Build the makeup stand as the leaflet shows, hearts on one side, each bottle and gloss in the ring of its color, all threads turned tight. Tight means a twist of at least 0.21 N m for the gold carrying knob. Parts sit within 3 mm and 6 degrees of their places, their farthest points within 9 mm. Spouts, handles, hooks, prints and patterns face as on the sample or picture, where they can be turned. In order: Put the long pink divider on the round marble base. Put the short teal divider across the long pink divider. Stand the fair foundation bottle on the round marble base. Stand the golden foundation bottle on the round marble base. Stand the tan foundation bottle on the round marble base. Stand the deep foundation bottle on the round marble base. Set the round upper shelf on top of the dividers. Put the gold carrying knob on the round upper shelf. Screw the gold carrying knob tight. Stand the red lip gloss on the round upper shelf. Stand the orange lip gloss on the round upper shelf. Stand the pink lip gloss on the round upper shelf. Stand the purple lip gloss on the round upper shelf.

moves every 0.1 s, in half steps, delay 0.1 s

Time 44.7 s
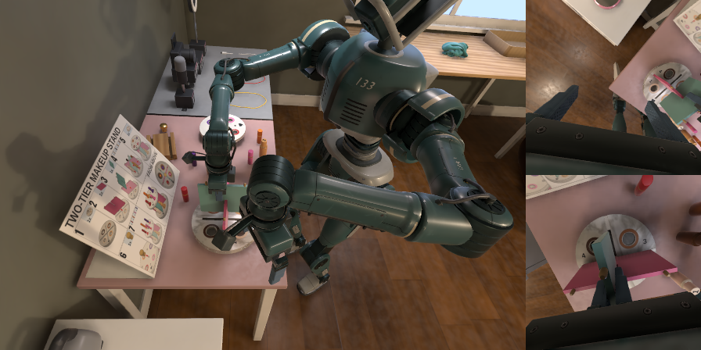C548 R477671381499600499499501600008e480613456 L505631315500600501456499590110e579584307

R501522502
R500522500502500499500
R502520499
R503518500
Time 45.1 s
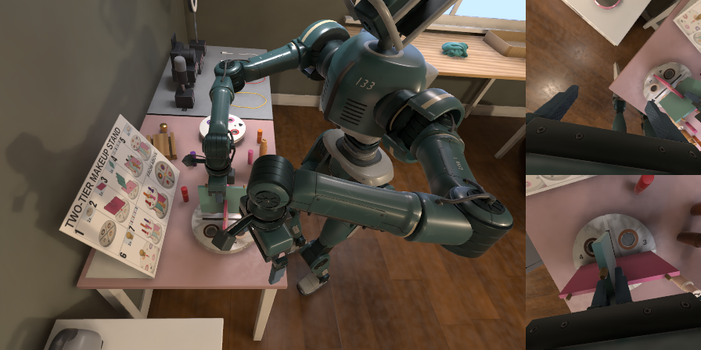C548 R477674382500600500499500600008e480615456 L505631315500600501456499590110e579584307

R503520500
R502522499
R502520499
R502518499
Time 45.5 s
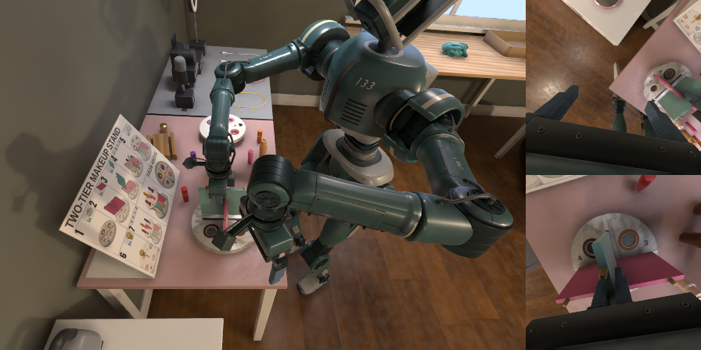C548 R477676382500600500499500600008e480616456 L505631315500600501456499590110e579584307

R502518499
R502520499
R502520499
R502518499
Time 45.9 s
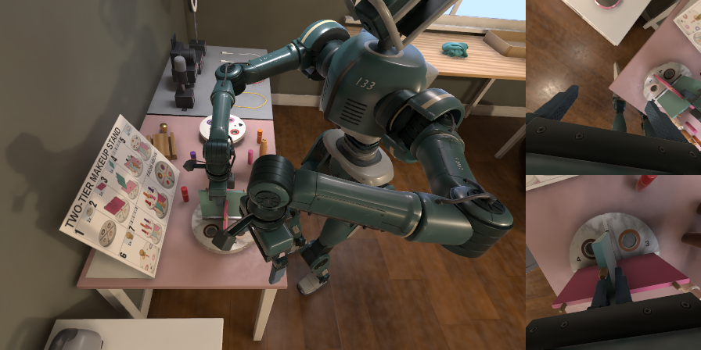C548 R477679382500600500499500600008e481617456 L505631315500600501456499590110e579584307

R502518499
R503520500
R503520500
R502518499
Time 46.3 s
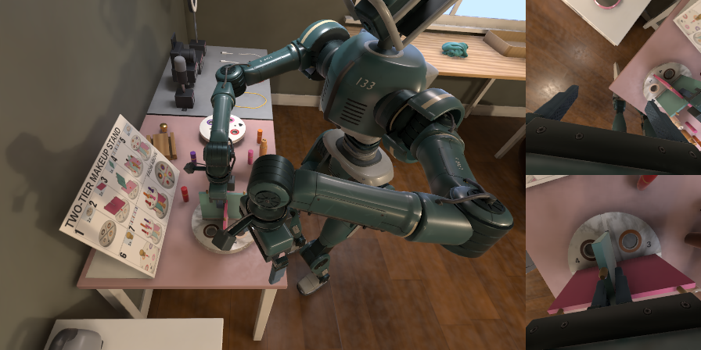C548 R477682382500600500499500600008e481618456 L505631315500600501456499590110e579584307

R502518499
R503520500
R503520500
R503516500
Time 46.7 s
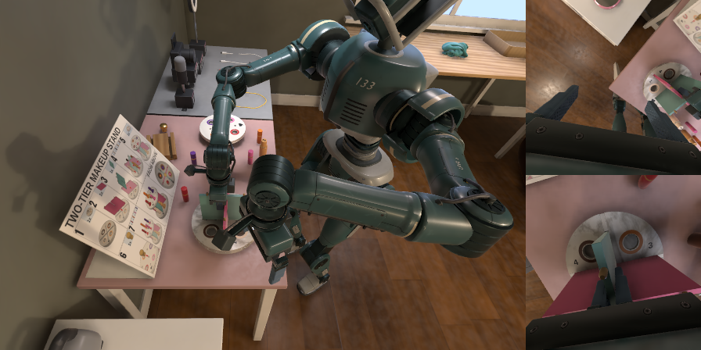C548 R477684382500600500499500600008e482619455 L505631315500600501456499590110e579584307

hold
hold
hold
R503514500
R503520500
